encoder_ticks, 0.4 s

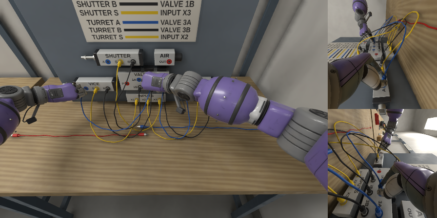R joints 90 24 -77 81 42 -19 -32, 674 52 168, 83 12 -55, 0 98 20, 2, tips 15 35 124, 16 58 126, 7 45 64, -10 43 57. L joints 71 46 -35 49 -53 56 37, 672 357 121, 83 -10 -55, -1 98 -20, 1, tips 15 -35 124, 16 -59 125, 7 -44 64, -10 -43 57. Torso joints 440. Base. Head 0 45. Camera 164 0 527, 71 0 -70, 0 -100 0
3070,2322,1173,2972,2522,1830,1687,2,15,35,124,16,58,126,7,45,64,-10,43,57,2854,2575,1650,2600,1443,2685,2473,1,15,-35,124,16,-59,125,7,-44,64,-10,-43,57,440,0,0,2048,2048,2556

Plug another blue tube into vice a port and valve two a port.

3099,2314,1133,2935,2570,1870,1662,0,16,43,122,17,50,123,7,45,64,-10,42,57,2894,2548,1644,2528,1437,2725,2444,0,16,-40,123,16,-54,123,7,-44,64,-10,-43,57,440,0,0,2048,2048,2556
